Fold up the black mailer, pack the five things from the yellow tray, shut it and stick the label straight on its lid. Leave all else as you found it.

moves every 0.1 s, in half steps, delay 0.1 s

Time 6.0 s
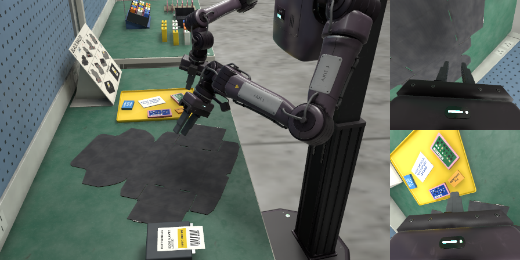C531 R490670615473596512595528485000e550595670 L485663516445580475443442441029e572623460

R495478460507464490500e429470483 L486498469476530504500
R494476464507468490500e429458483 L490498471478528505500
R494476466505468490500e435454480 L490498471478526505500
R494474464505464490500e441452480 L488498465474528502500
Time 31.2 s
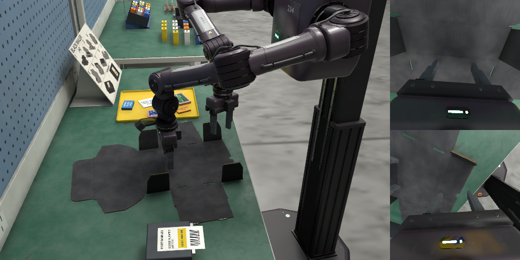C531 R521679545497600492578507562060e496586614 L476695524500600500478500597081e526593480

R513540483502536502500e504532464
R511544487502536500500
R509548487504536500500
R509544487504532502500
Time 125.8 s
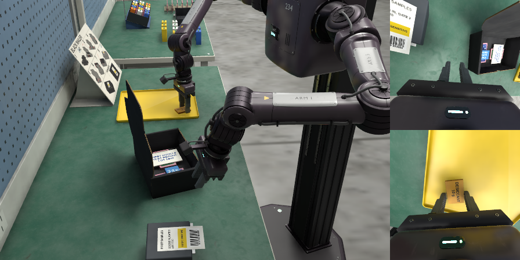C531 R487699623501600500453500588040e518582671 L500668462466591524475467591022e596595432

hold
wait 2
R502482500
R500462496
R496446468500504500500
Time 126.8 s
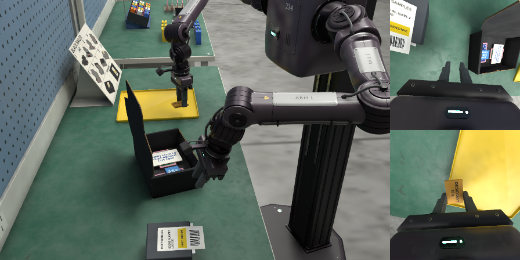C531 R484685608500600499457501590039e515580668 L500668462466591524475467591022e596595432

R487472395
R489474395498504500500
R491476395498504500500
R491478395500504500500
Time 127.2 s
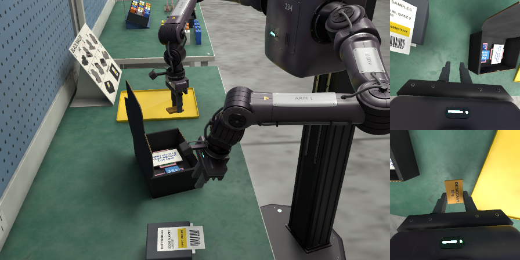C531 R480679584500600498460502591039e500579652 L500668462466591524475467591022e596595432

R491480395500504500500e454496401
R491482395500504500500e461494395
R491482393
R493486393500504502500
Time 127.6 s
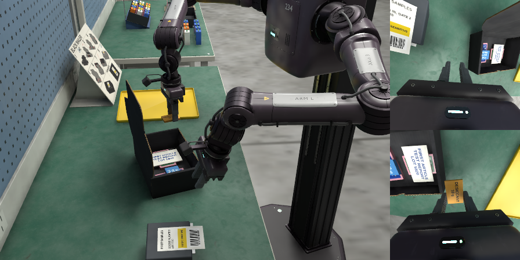C531 R478675560501600499462502593039e490579631 L500668462467591524475467591022e596595432

R497494396500504500500e487494389
R498512404500504500500e495494387
R497528416
R499544452500502502500
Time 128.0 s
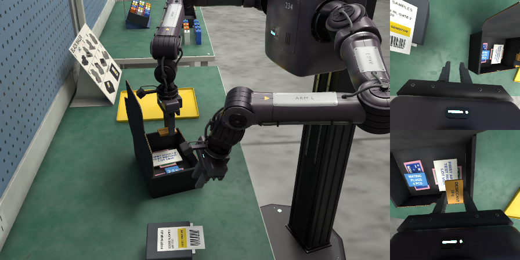C531 R477676536501600499465501594039e487578607 L500668461466591524475467591022e596594432

R499552488
R500552506
R502550506
R502544504
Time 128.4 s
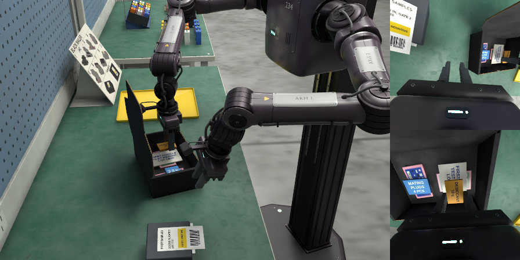C531 R476687533500600500466500594039e489584599 L500668462466591524475467591022e596594432

R502536500
R502524502
R502514504500500500510
R502506504
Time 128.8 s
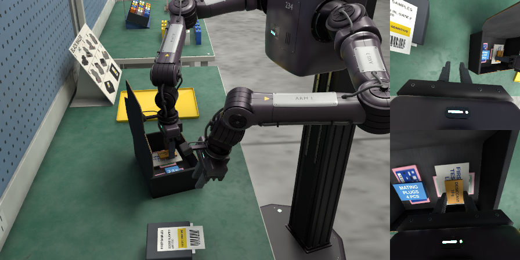C531 R476694532500600500466500594039e490589597 L500668461466591524475467591022e596594432

hold
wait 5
R502500504
hold
hold
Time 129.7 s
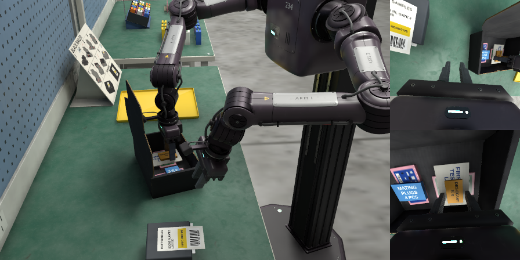C531 R476695533500600500466500594049e490589596 L500668461466591524475467591022e596594432

R500498504
hold
R502494502 L500492506500504500508
R502478502 L488464525498526504500
R502462502 L477434547495548510500
R502450504 L468426556493556514500
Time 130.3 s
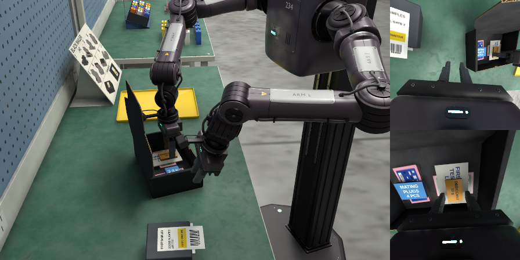C531 R476692533500600500466500594049e489588597 L498663465468591528488467594022e594594432

R500442504 L464430558493558514500
R500438502 L463434552493558514500e433474508
R501438508502496500481 L461438546491556515500e431450508
R504438530504474500500e499444518 L457442539487556513500e431438516
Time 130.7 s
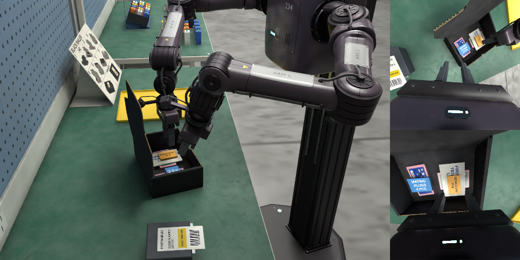C531 R476679533500600500465501594049e488582600 L490648476472589536534474590030e582590433

R502438556504452500500e498432536 L456448531483554513500e424430521
R490432569504442498500e501436546 L455458519477552509500e422422533
R476424567504440496500e507426541 L454466505472552504500e419414547
R461420554502440496500e512426531 L455480487468548500500e416412563
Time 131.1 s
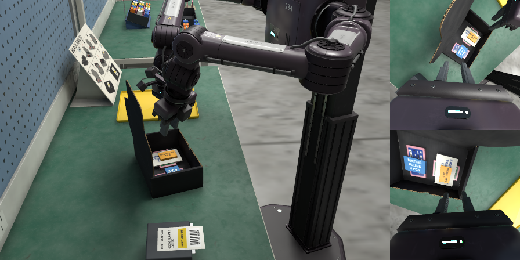C531 R475665544500600503434498575030e488569609 L480638482480592533570490571030e567575438

R451418539498442498500e514440525 L458498469464546496500e419418577
R446420525496442498500 L467518458464546492500e425436583
R441424516494440500500 L479532457468544492500e435470574
R437430508492440501500 L492522471482528495500e461494544
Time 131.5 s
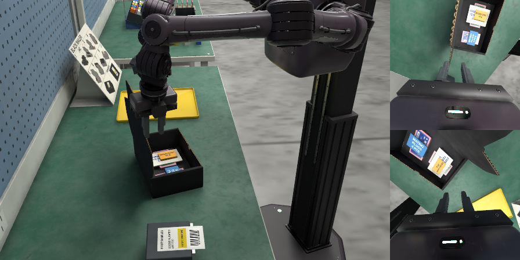C531 R463647552501600501407500538030e491554616 L471639474493599513591501542030e550557453

R436438500492442501500 L503508490494508500500
R436452494492442501500
R439472490492442501500
R448514491492444501500
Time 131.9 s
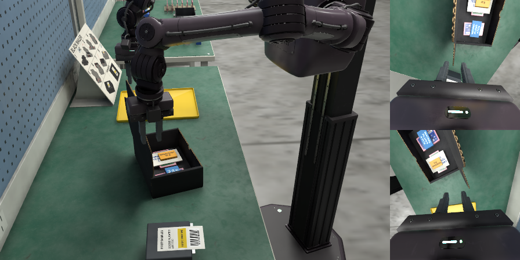C531 R448635552501600494400501494030e493547615 L470641472495600508594502535030e547556457

R462548492494452504500
R480540497496472504500
R496514500
hold
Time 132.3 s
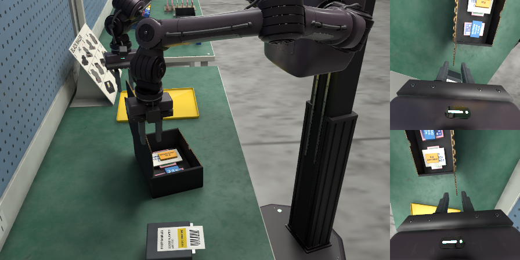C531 R440642550502600491406499465030e492550609 L470642472495600508594502535030e547556457

R506496500500500500500
hold
hold
hold
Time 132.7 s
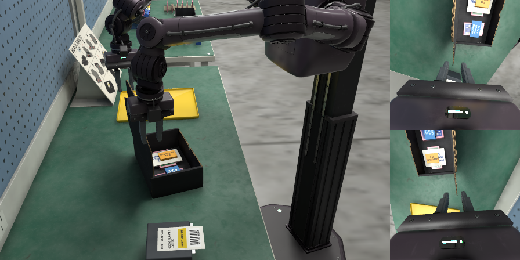C531 R441641550502600491406498465030e492550609 L470641472495600508594502535030e547556457

R504500502
R508514503 L502514504500502500500
R514538499502504502500 L501540508498504498500
R512550499502504502486 L499550508498502498486
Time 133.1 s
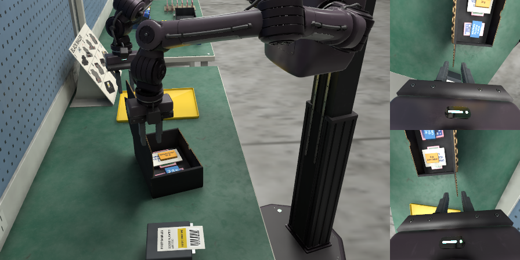C531 R441644550502600491406498466030e492551609 L470644472495600508594502534030e546556457

R506540498 L498540504
R504522498 L502522502
R504506500 L506506502
hold
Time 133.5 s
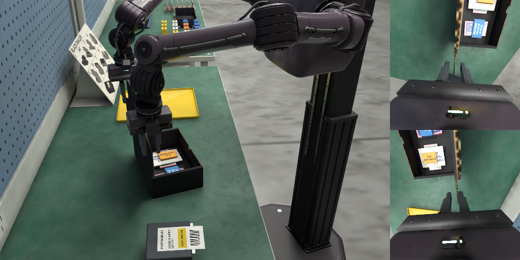C531 R442652550501600492406498467016e490555609 L469652473496600507594501533019e544561458

hold
R504498502500500500484 L502498500500500500484
hold
hold
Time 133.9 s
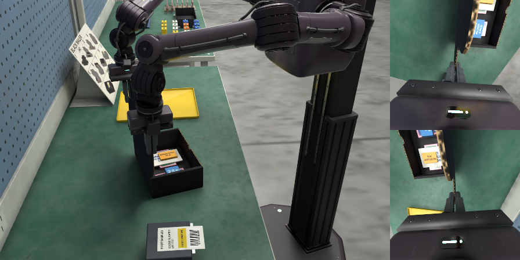C531 R442652550501600492406498467003e490555609 L469651473496600507594501533003e544561458

hold
R508500503500508500500 L506500502500492502500
R514500503498524500500 L514500505500476502500
R520500505498534502500 L517500509500466502500
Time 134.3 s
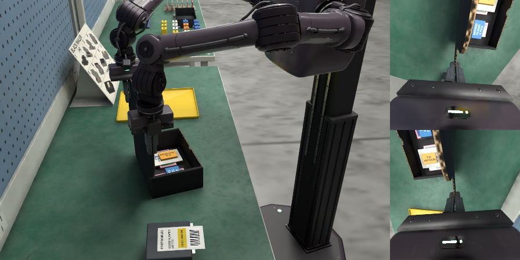C531 R443652550500600491404498472002e490555610 L470651473495600507593502538002e545561457

R522500503498538502500 L519500509502462502500
R520500503498538500500 L517500511502462502500
R520500501498536500500 L517500511502462502500
R520500499498538502500 L515502513502462502500
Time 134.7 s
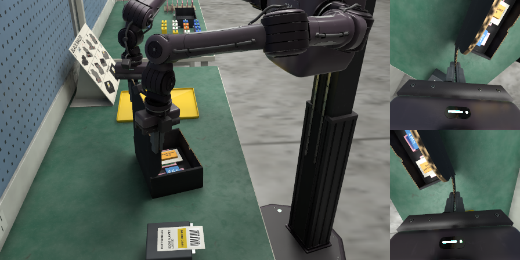C531 R447652551496599491400497500002e490556615 L473652475491600505578504563002e549562453

R520500499498538502500 L515502513502462502500
R518500497498538500500 L515502515502462502500
R518500495498538500500 L513502515502462502500
R518502495498538502500 L513502517502464502500
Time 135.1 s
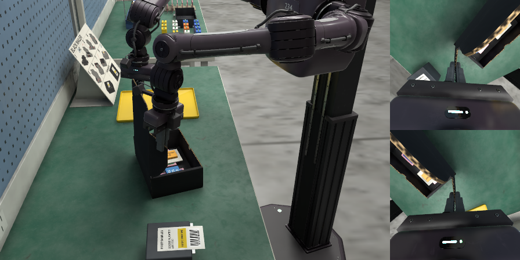C531 R451652550492599490405496530002e490558619 L476652478488599503556504583002e551564450

R518502495498536502500 L511502517502464502500
R518500493496536500500 L509502517502462502500
R516500493496538500500 L509502517502462502500
R517502491496538500500 L507502518502464502500
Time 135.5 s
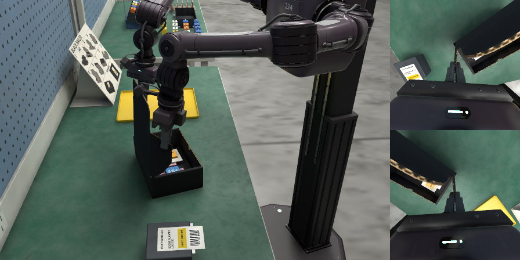C531 R454652549489599491417496556002e490560621 L478652481486599500530504595002e552566448

R515502491496538502500 L507502518502464502500e491490509
R515502491498536502500 L507502518502464502500e489484513
R513500489496536500500 L505502518502464502500e489496511
R513500489496538500500 L503502518504462502500e487504511
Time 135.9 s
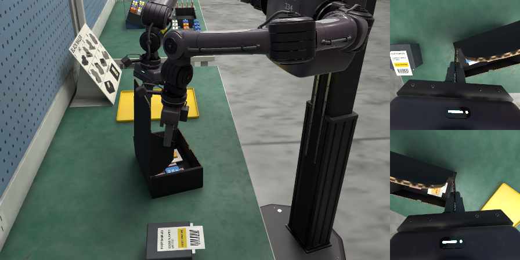C531 R458653547485599492437496577002e489562620 L479653485484599497501503600002e551565449

R511500489496538500500 L503502518504462502500e487512509
R511502487496538500500 L501502518502464502500e485522509
R511500487496538502500 L501502518502464502500e485516511
R514506493493528510500 L507506516499472510500e498512500
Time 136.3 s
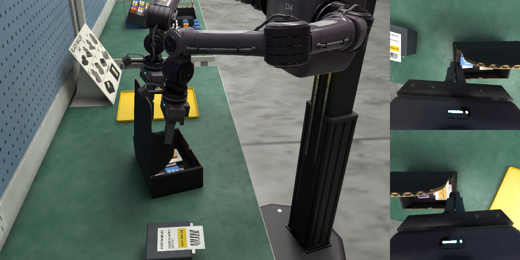C531 R460653544483598494462499592002e489564617 L479653488483598494472501596002e549567451

R524514504491514521500 L521516515494488524500
R531522510488504529500 L531522514490496531500
R533524512488500533500 L533526512488500533500
R531526512490500533500 L531528512488502531500
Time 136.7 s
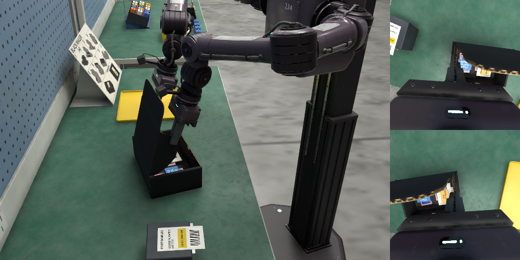C531 R465657544464592488471501596002e489566621 L483656491464592486463499593002e553570447

R527528510490500531500 L529530510490500529500
R526530508488500531500 L527532510490500531500
R526532508488500533500 L526532508488502531500
R524532508490498531500 L524532508490500529500e500526498
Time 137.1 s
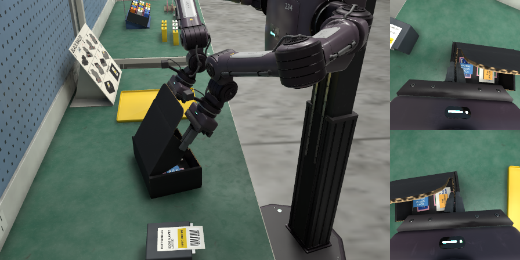C531 R470663546441578480471503596002e489571623 L489663493442579479464498593002e556575444

R520532507490498527500 L521532509490500529500e492518505
R516528505492500526500e496522468 L518530507490500525500
R514526505493500522500 L514526507493500522500
R510518503495500516500 L510518503495502516500
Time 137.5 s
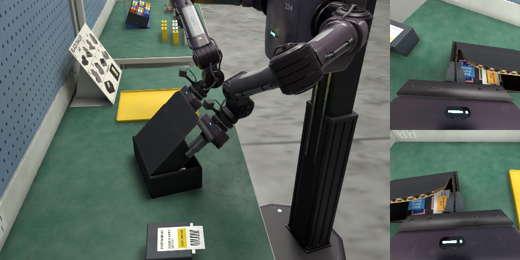C531 R474670548425561474470503595002e488578619 L493669495426562473464497593002e554579446

L506508500498502506500
hold
hold
hold
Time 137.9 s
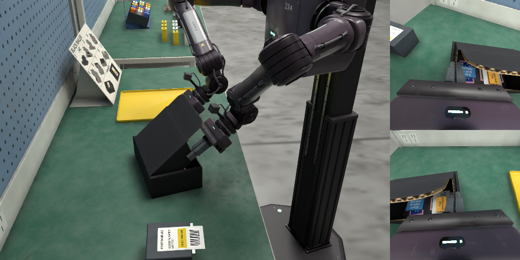C531 R475672548422557473469503595002e487579615 L493671495423557473464497593002e550576450

hold
R502498498
hold
hold
R502500498500500500500 L502498500500500500500
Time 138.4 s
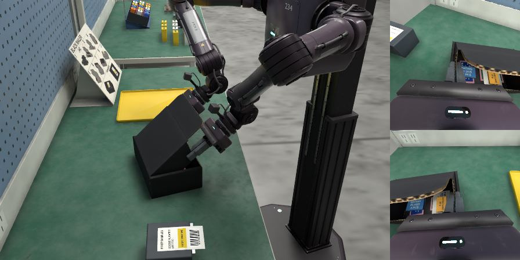C531 R475672548422557473470503595002e487579615 L493671495423558473464497593002e550576450

hold
hold
hold
L502498500500500500514
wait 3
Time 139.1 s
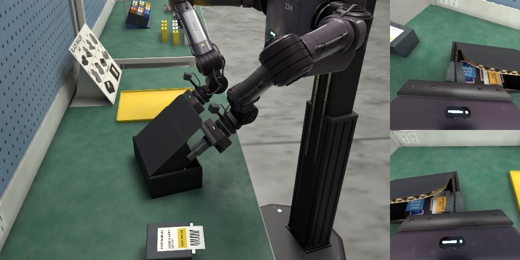C531 R475672548422557473470503595002e487579615 L493671495423558472465498593002e550576450

hold
hold
L504498502
L521486509
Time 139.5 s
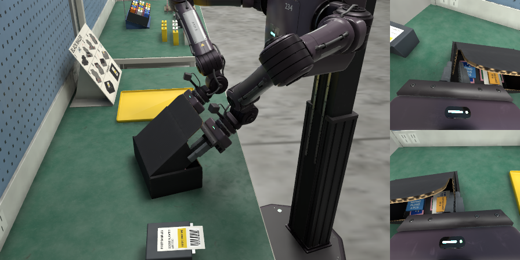C531 R475672548422557473470503595002e487579615 L493671495423558472464497593016e550576450

L543470515
L544472499
L530486476
L520494465
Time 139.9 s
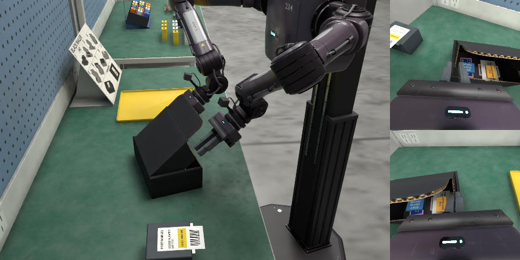C531 R475672548422557473469503595002e487579614 L501666495423558473464497593016e555579445

L520498465500500500514e459418545
L520492471513492491500e476426537
L521486485529482478500e544468469
L524486498540476472500e604520416
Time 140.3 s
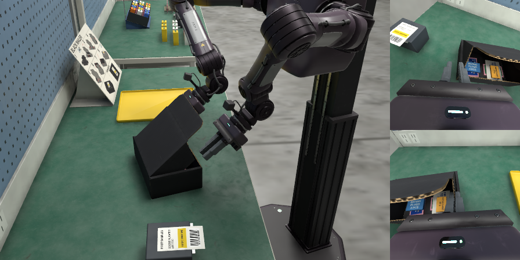C531 R475672548423557473469503595002e487579615 L505665489427563474461492592017e550562452

L522484501546476473500e615540419
L516484505550480477500e612544435
L509482509553482483500e613530453
L505482508555484487500e602522466
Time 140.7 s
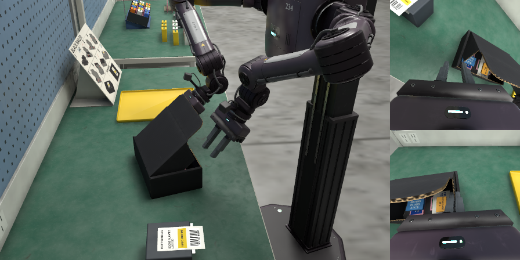C531 R475672547422557473470503595002e487579615 L509662489444583490443470576030e574568435

L501480508555488491500e600522478
L500482506556494498500e597522486
L498482504558498502500e589520494
L494482504558504504500
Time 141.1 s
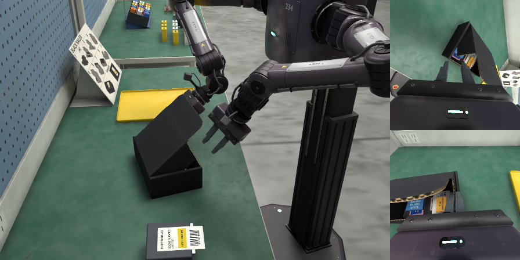C531 R475672547422557473469503595002e487579615 L509658490448583522435445553030e597573430

L492482503558508506500
L492482503558510506500
L492482503558514506500
L492484503556516506500
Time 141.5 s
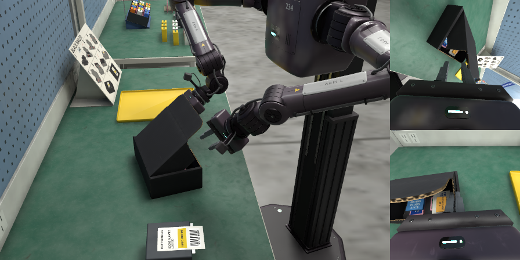C531 R475672547422557473469503595002e487579614 L507654490449563559440425527030e609577430

L494484504556518504500
L494484506556520502500
L492482507556520500500
L493484512554516497500
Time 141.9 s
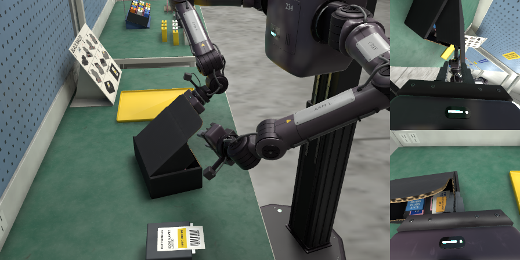C531 R475672547422557473470503595002e487579615 L505651490458530586443418501030e602581429

L495486516555514493500
L492490532541510493500
L487496551518504495486
L485496553
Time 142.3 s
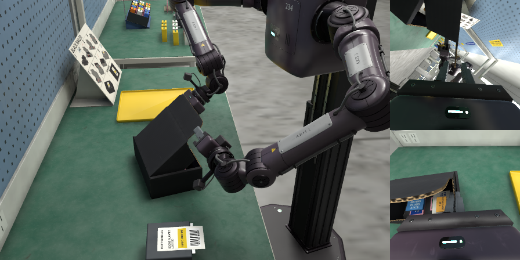C531 R475672547422557473470503595002e487579615 L503648495467501594439424479030e593593432

R502500502500500500514 L487496539500500502470
L495498520
hold
L502500504
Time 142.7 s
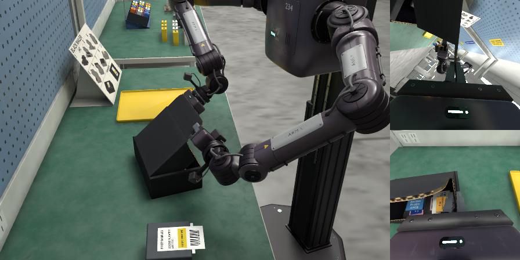C531 R475672548423557473469503595014e487579615 L500648502467500594439423479003e589595433

hold
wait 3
R502498504
R500498506
R500498504
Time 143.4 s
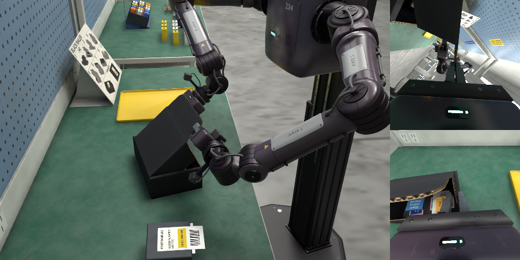C531 R475672548423557474470503595016e487579615 L500648502467500594440423479002e589595433

hold
hold
R506496504
R527482510
R543468521 L502500504498500502500
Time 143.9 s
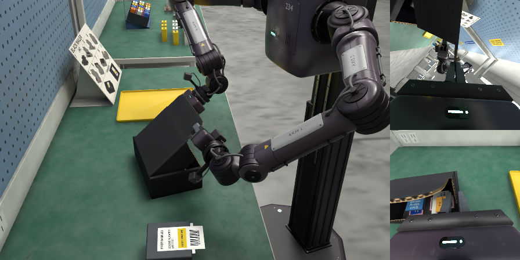C531 R475671548423557474470503595016e487579615 L500648502467500594440423479002e589595433

R525472550 L506506506493500518500e488498501
R497482574498502500540 L512514507488500533500
R479474577491516487540e506398528 L510516507485500543500
R476462567484534473540e528468600 L510518505483500545500
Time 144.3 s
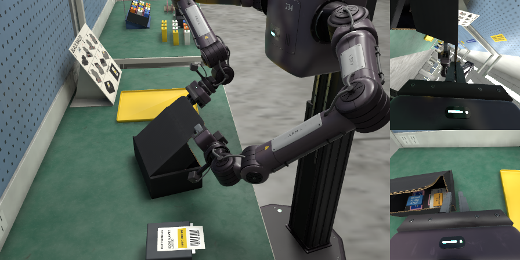C531 R480666558423557473470504595016e488575622 L501650502467500594450415483002e588595433

R487460545478540465540e528516600 L508518505483500545500
R496462526478542467540e515516545 L506518504483500545500
R504462500478542467540e498490496 L506518502483500547500
R509464479476542464529e492452465 L504520500483498547500
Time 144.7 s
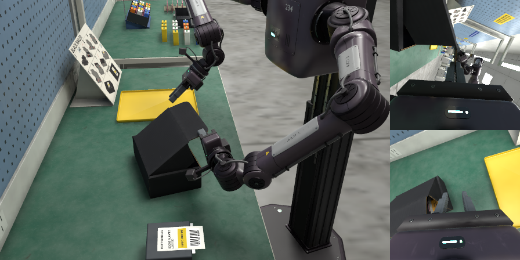C531 R476658568432572484500522597041e493572640 L503654503468500595481402494002e586595433

R516468465478542465500e493436453 L502522500483498547500
R519466453478542465500e495446458 L502518500483498547500
R520470445476542462500e501452460 L502518500483500547500
R518474439478540463500e498468464 L500520500483500547500
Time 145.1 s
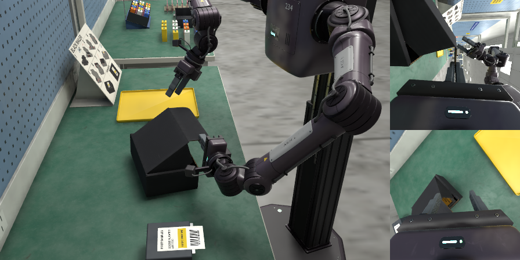C531 R479650560449585489538534586070e492561632 L504659503467500594517402506002e583597435

R514478431480540463500e492490463 L496518500483500547500
R515484427480540461500e490504461 L494518500483500545500
R513490423482540461500e489514457 L494518500483500545500
R509498418482542463500e489520449 L494518500483500545500
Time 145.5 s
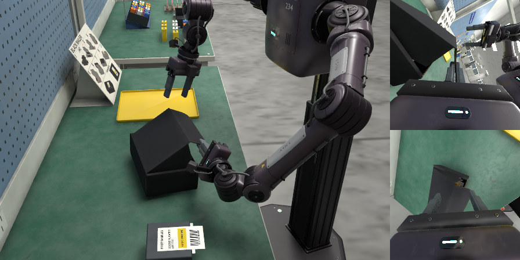C531 R482646545472595487572530563070e491557623 L503663503467500594549415517002e579600437

R505524424486538465500 L492516499483500545500
R500550434488532471500 L490512497485500545500
R498564462493520484500 L494508500490500531500
R499564490496506494500 L500502502495500512500
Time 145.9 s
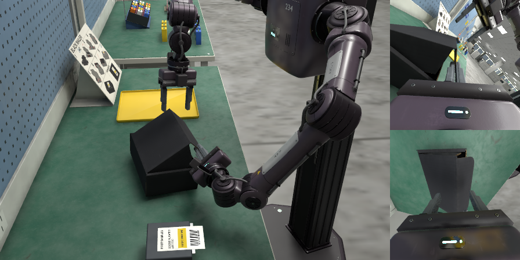C531 R483651528494598482593513536070e488564612 L500667502467500594575439526002e575604439

R502554502
R504544504
R502532504
R500522502
